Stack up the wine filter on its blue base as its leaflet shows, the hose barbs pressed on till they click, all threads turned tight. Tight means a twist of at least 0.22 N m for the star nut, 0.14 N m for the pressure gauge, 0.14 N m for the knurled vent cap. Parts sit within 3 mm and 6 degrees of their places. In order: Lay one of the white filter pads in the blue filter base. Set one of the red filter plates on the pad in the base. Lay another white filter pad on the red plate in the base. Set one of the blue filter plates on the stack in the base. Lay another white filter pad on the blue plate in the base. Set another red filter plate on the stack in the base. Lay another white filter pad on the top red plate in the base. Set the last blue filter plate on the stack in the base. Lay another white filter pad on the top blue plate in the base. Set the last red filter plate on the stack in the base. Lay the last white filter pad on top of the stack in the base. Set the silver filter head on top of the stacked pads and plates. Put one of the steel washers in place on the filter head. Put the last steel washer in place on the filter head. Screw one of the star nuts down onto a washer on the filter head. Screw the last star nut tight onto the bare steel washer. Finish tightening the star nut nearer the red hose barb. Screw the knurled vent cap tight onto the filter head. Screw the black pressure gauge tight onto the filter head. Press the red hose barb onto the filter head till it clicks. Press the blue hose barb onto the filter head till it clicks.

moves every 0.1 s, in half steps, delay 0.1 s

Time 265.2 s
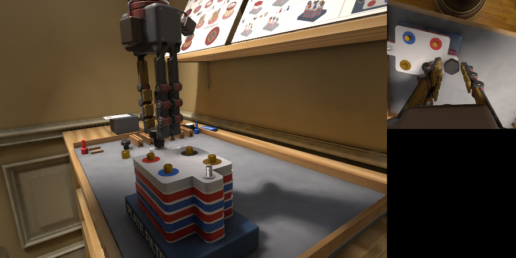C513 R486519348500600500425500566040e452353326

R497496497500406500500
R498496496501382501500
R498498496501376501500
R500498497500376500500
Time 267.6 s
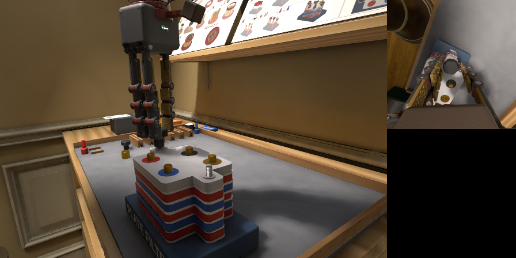C513 R486519348500600500540500592040e452353326

R497496497500384500484
R499498499500424500500
R500498497501468501500
hold
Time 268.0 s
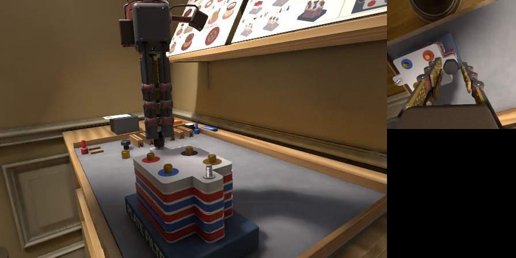C513 R486519348500600500475500597040e452353326

hold
hold
hold
hold
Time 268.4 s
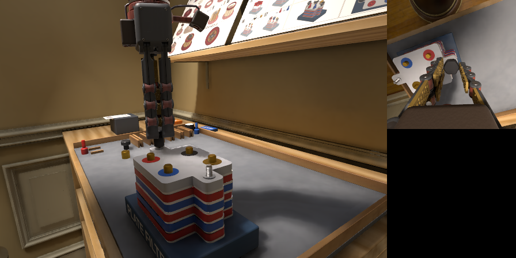C513 R486519348499600500474500597032e452353326

hold
hold
R499496499500510500500
R499496499500550500500
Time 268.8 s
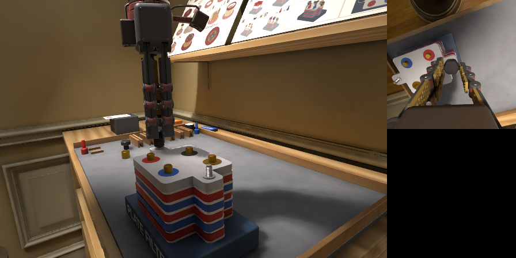C513 R486519348499600500476500597032e452353326

R499496499499594499500
R499496499499618499500
R499496499499624499500
R499496499500626500500
